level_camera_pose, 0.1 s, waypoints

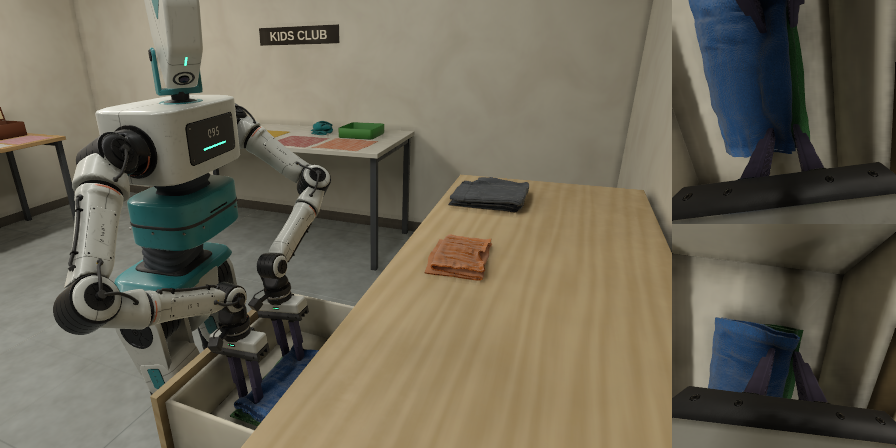R -227 775 896, 10 99 -4, -90 10 42, 34. L -139 777 1047, 15 99 -6, -89 16 42, 34. Base. Camera 1436, -1 36 93, 100 3 0
R443694474510599496410510542034 L465694512515599494411516542034 B500500500

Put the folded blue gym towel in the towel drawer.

R443694474509600497410509542032 L465694512515599494411516542032
